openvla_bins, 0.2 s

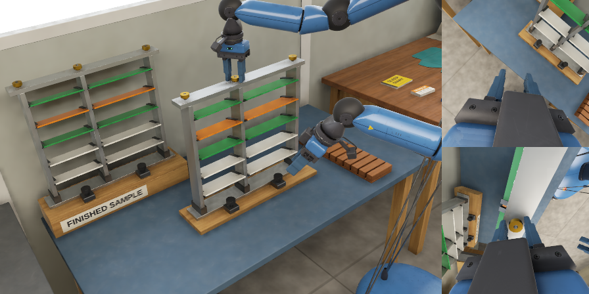R 47 -230 1487, 8 85 52, 90 17 -40, 37. L 206 50 1252, -49 60 63, 40 -49 77, 42. Base. Camera 1074, -7 -85 -52

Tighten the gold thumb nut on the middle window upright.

129 128 128 122 59 85 101 128 128 128 128 128 128 113 128 128 128
